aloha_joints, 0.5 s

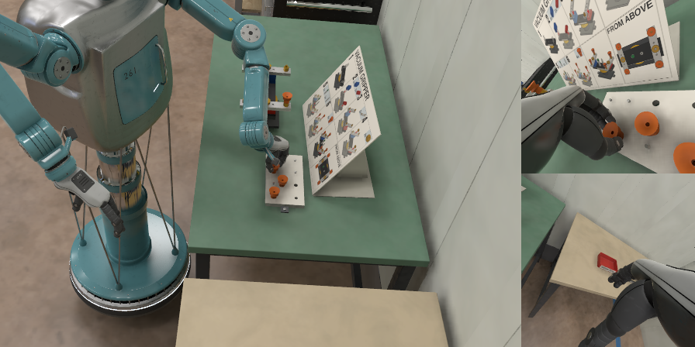R joints 9 143 -42 129 -31 5 157, 339 -455 1153, 0 0 -100, 100 0 0, 96, tips 15 -12 123, 21 106 124, 4 106 125. L joints 77 5 -112 63 -117 92 -34, 503 137 892, 0 0 -100, -21 -98 0, 22, tips 15 -28 124, 21 -65 125, 4 -66 125. Torso joints 415. Base. Camera 973 -1061 2198, -27 63 -72, 88 47 8
[1.346, 0.090, -1.958, 1.101, -2.044, 1.608, -0.600, 0.23, 0.015, -0.028, 0.124, 0.021, -0.065, 0.125, 0.004, -0.066, 0.125, 0.165, 2.492, -0.731, 2.251, -0.533, 0.086, 2.738, 1.00, 0.015, -0.012, 0.123, 0.021, 0.106, 0.124, 0.004, 0.106, 0.125, 0.415, 0.000, 0.000, 0.000]

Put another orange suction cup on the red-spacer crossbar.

[1.391, 0.124, -1.943, 1.187, -2.024, 1.652, -0.579, 0.07, 0.017, -0.048, 0.119, 0.020, -0.050, 0.121, 0.004, -0.057, 0.123, 0.165, 2.492, -0.732, 2.252, -0.533, 0.085, 2.738, 1.00, 0.015, -0.012, 0.123, 0.021, 0.106, 0.124, 0.004, 0.106, 0.125, 0.415, 0.000, 0.000, 0.000]
